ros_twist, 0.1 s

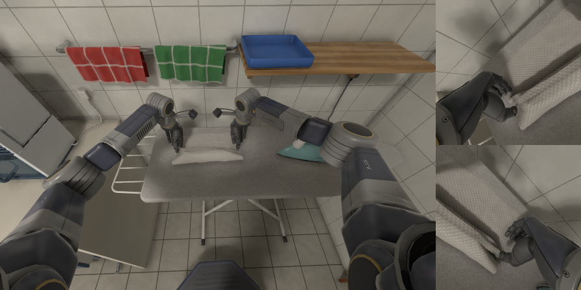R 599 -119 911, -42 -3 -91, 91 6 -42, 36, tips 15 21 125, 21 72 125, 4 73 125, -13 73 121, -28 75 109. L 598 135 910, -42 3 -91, -91 6 42, 36, tips 15 -21 124, 21 -72 125, 4 -73 125, -12 -73 122, -27 -75 109. Base. Camera 112 -5 1494, 64 -4 -77, -7 -100 0

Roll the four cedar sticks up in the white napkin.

right_twist: {linear: {x: 0.024, y: 0.001, z: 0.004}, angular: {x: -0.03, y: -0.20, z: 0.00}}
right_gripper: {position: 0.036}
right_thumb: {thumb_x: 0.000, thumb_y: 0.000, thumb_z: 0.000}
right_index: {index_x: 0.000, index_y: 0.000, index_z: 0.000}
right_middle: {middle_x: 0.000, middle_y: 0.000, middle_z: 0.000}
right_ring: {ring_x: 0.000, ring_y: 0.000, ring_z: 0.000}
right_little: {little_x: 0.000, little_y: 0.000, little_z: 0.000}
left_twist: {linear: {x: 0.019, y: 0.000, z: 0.005}, angular: {x: -0.02, y: -0.20, z: 0.00}}
left_gripper: {position: 0.036}
left_thumb: {thumb_x: 0.000, thumb_y: 0.000, thumb_z: 0.000}
left_index: {index_x: 0.000, index_y: 0.000, index_z: 0.000}
left_middle: {middle_x: 0.000, middle_y: 0.000, middle_z: 0.000}
left_ring: {ring_x: 0.000, ring_y: 0.000, ring_z: 0.000}
left_little: {little_x: 0.000, little_y: 0.000, little_z: 0.000}
cmd_vel: {linear: {x: 0.000, y: 0.000}, angular: {z: 0.00}}
